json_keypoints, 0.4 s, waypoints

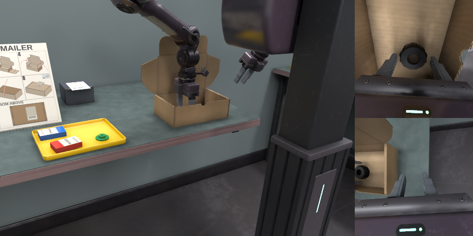R 413 -235 133, 41 22 -89, 11 -98 -19, 34. L 420 29 33, 0 0 -100, -100 0 0, 71. Base. Camera -514 631 447, 79 -48 -37, -50 -86 4
{"right": {"points": [363.9, -261.2, 239.0, 410.2, -208.9, 137.8, 415.9, -261.4, 127.5]}, "left": {"points": [419.7, 28.6, 152.8, 373.8, 29.1, 32.8, 465.3, 28.8, 32.7]}, "base": [0.0, 0.0, 0.000]}

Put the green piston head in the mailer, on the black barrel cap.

{"right": {"points": [363.6, -261.3, 239.3, 409.8, -208.9, 138.1, 415.5, -261.5, 127.9]}, "left": {"points": [416.7, 49.4, 233.3, 375.2, 46.9, 113.2, 458.5, 52.4, 113.4]}, "base": [0.1, 0.0, 0.000]}
